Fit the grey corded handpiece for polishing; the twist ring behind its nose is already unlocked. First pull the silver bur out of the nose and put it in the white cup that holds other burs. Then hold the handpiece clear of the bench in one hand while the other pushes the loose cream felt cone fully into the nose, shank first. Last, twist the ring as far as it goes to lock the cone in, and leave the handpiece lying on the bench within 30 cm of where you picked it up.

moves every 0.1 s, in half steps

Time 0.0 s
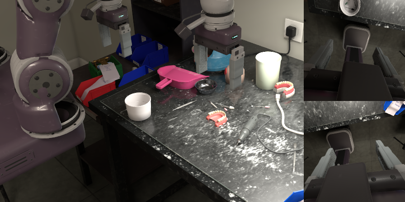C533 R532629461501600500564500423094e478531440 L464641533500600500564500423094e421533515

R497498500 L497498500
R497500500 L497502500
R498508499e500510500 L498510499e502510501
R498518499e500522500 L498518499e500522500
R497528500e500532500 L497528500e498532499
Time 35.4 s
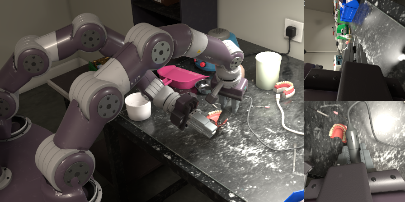C533 R547690520508594533587510451026e492606463 L530691490571530437474595516009e449618517

hold
L500498503
L502498501
hold
hold
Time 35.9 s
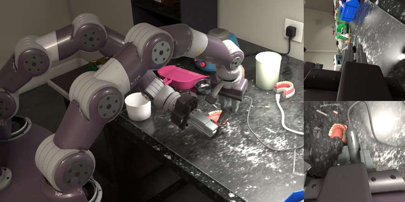C533 R547690520508594532587509451026e492606463 L531691490572530437474595516009e449618517

L501498506
L506498512
L506498515
L504498514
hold
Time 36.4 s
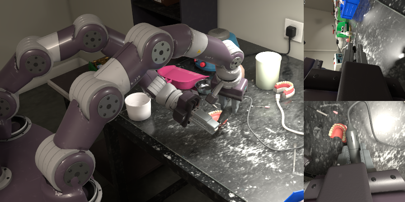C533 R547690520508594533587509451026e492606463 L532691493572530437474595516009e450620519

L499498502501500498510
L498498499501500498508
hold
L497498500
L497498497
L492498481
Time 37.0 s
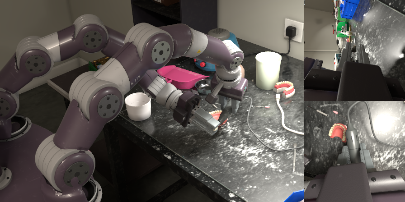C533 R547690520508594532587509451026e492606463 L533692494572530437474595516017e450620518

L488500467
L490500474
hold
hold
L497498500500500500483
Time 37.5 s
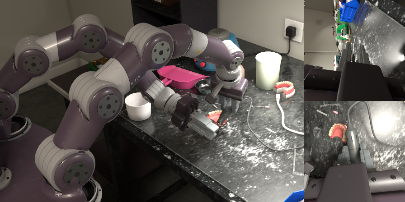C533 R547690520508594532587509451026e492606463 L531692489572530437474595516017e450619516

hold
hold
hold
hold
L502498507
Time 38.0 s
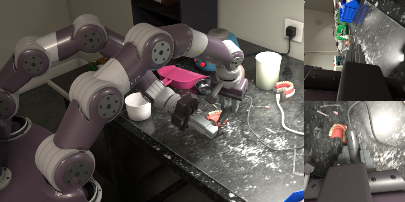C533 R547690520508594533587509451026e492606463 L531692489572530437474595516003e450619516

L506498512
L507496516
L508496519
hold
hold
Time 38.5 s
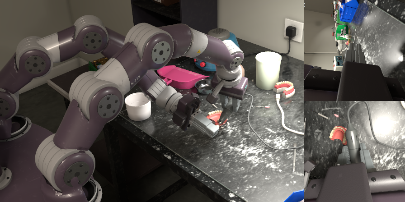C533 R548690521510593534587509452026e492607463 L532692490570530436474595516003e450620517

hold
L500494503
L495494496500496500519
L495496496
hold
hold
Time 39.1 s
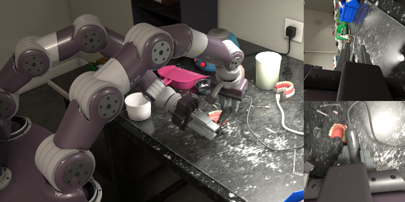C533 R547690520508594532587509451026e492606463 L531692489571530437474595516022e450619516

L496498499501498498524
L486496486498496499500
R497496500500502500500 L475492477496492499500
R501490506503512505500 L471488492490480497500
R506486512508524509500 L470482515485464493500
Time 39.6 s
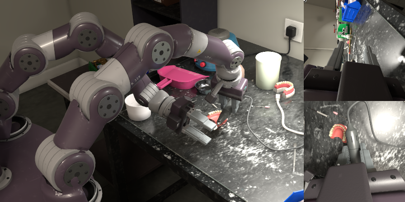C533 R547690520508594533586510450026e492607463 L528691486575528440474596512046e448616513

R509484518512534514500 L471480533479452491500
R511482519513542516500 L474478546476446491500
R509482518515548517500 L476478552476444491500
R509482518516550518500 L476478555475444490500
R510480516516546518500 L478478559475442490500
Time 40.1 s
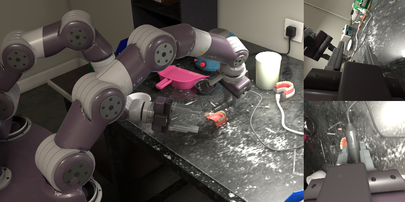C533 R550686525508591542555531422026e494608463 L520685499598512482484597479046e444612507

R510482516515542517500 L484480559476442491500
R509484515512534514500 L489484555476446491500
R507486513508524509500 L497486549479450491500
R504490508505512504500 L504490537482458493500
R497494503502504501500 L508494525487470494500
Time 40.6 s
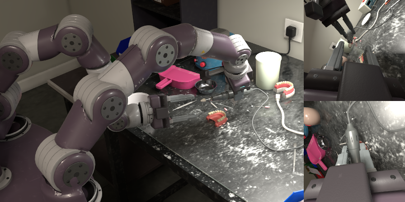C533 R553683529510587547528543414026e494608463 L518682512597507523503591459046e444612498

L506496512493484497500
hold
L499498502498498499500
hold
L502498501
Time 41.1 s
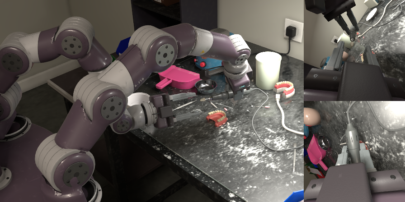C533 R553683529510587548527544414026e494608463 L520682515594506533510589456046e444613496

L515498510
L532498521
L551500529
L563502530502500501500
L563502527
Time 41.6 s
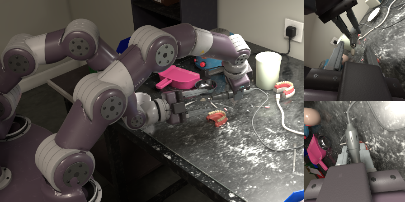C533 R553683529510587548527544414026e494608463 L531682521594506533510589456046e448616500

L557500522500500500500
L543498517
L528498513
L512498507
hold
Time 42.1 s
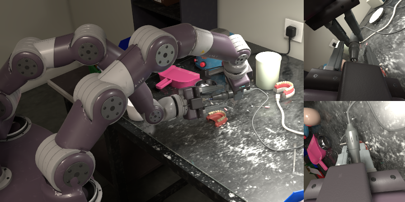C533 R553683529510587548527544414026e494608463 L542683525594506534510589456046e451621503

hold
L498498499500500500460
L498498499500500500460
L497498500500500500468
hold
hold
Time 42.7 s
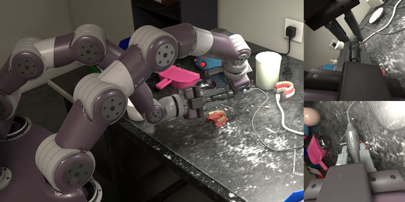C533 R553683529510587548527544414026e494608463 L542683525594506534510589456023e451621503

hold
R498496499 L497498500538502513500
L497498500574504526500
L496498499587506532500
L496498499587506532500
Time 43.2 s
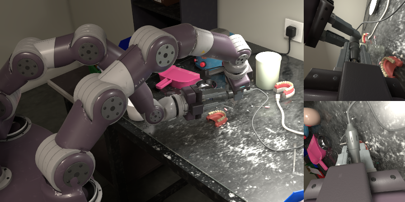C533 R553683529510587547527544414026e494608463 L542683525594506533491599507023e451621503

L497498500587506532500
L497498500587504532500
L497498500589504533500
L497498500583504531500
L497498500559504522500
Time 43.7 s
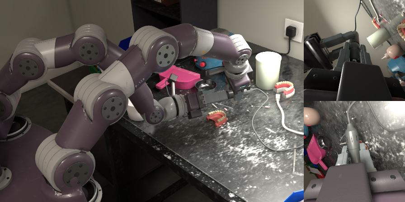C533 R553683529509588547527544414026e495608463 L542683525594506533470559575023e452621503

L496498502533502513500
L496498499515500507500
L496498499506500502500
hold
hold
L497500500502500501510
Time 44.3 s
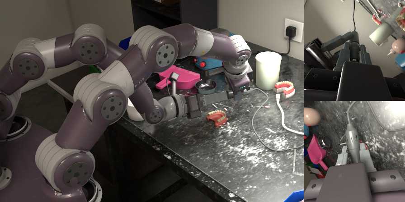C533 R553683529510587548527544414026e494608463 L542683525594506533468550581022e451621503

hold
hold
hold
L488496496
L472494490
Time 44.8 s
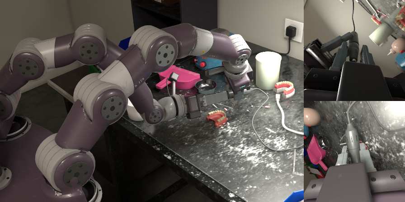C533 R553683529510587548527544414026e494608463 L542683525594506533468549581032e451620503

L457492486
L447496483
L451496484
Re502504501 L462496487e499486492
L475496493
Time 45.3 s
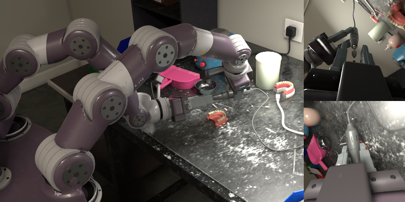C533 R553683529510587548527544414026e494608463 L530682520594507533468549581032e448615500

L488498496
hold
L497498500
L497498500498500499487
hold
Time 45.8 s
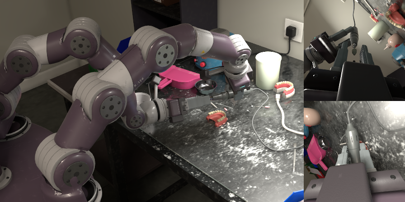C533 R553683529510587548527544414026e494608463 L529682520594506533468549581019e448615500

hold
hold
L497498500500500500480
hold
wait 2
L496498499
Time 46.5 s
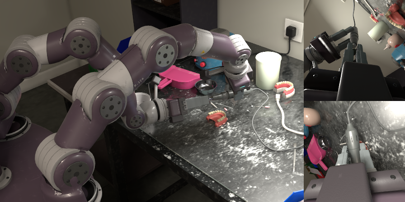C533 R553683529510587548527544414026e494608463 L529682520594506533468550581009e448615500

L493496499
L491496498
hold
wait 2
L497498500
L500498500501500498517
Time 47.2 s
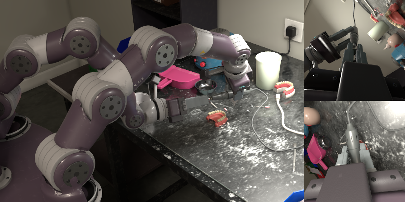C533 R553683529510587547527544414026e494608463 L528682520594507533468550581009e448614500

L499498502
hold
L497498500
L496498499
L478496492
